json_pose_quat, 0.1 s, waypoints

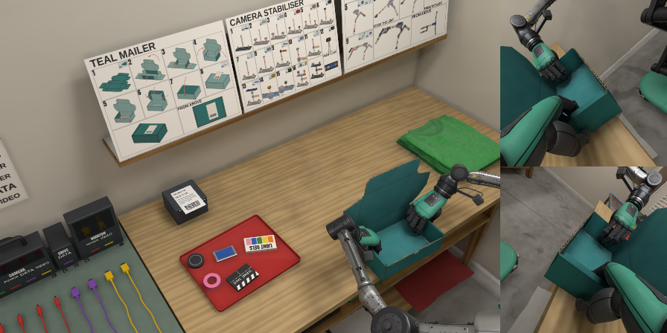R 498 -113 857, 0 1 -100, 8 100 1, 9, tips 16 41 123, 21 65 125, 4 65 125, -13 66 121, -28 65 109. L 515 135 868, 1 -1 -100, 9 100 -1, 14, tips 16 -47 120, 21 -76 125, 4 -76 124, -12 -75 121, -27 -74 109. Base. Camera -29 888 2019, 63 -40 -66, -55 -83 -2
{"right": {"position": [0.498, -0.113, 0.857], "rotation": [0.001, -0.040, -0.999, -0.007], "gripper": 0.009, "thumb": [0.016, 0.041, 0.123], "index": [0.021, 0.065, 0.125], "middle": [0.004, 0.065, 0.125], "ring": [-0.013, 0.066, 0.121], "little": [-0.028, 0.065, 0.109]}, "left": {"position": [0.515, 0.135, 0.868], "rotation": [0.006, 0.045, 0.999, -0.005], "gripper": 0.014, "thumb": [0.016, -0.047, 0.120], "index": [0.021, -0.076, 0.125], "middle": [0.004, -0.076, 0.124], "ring": [-0.012, -0.075, 0.121], "little": [-0.027, -0.074, 0.109]}, "base": [0.000, 0.000, 0.000]}

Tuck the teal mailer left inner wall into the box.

{"right": {"position": [0.498, -0.117, 0.853], "rotation": [0.004, -0.042, -0.999, -0.001], "gripper": 0.000, "thumb": [0.015, 0.042, 0.122], "index": [0.021, 0.060, 0.125], "middle": [0.004, 0.063, 0.125], "ring": [-0.013, 0.065, 0.121]}, "left": {"position": [0.517, 0.142, 0.863], "rotation": [0.002, 0.042, 0.999, 0.001], "gripper": 0.001, "thumb": [0.018, -0.059, 0.114], "index": [0.021, -0.060, 0.122], "middle": [0.004, -0.068, 0.123], "ring": [-0.012, -0.071, 0.120]}, "base": [-0.001, 0.000, 0.001]}
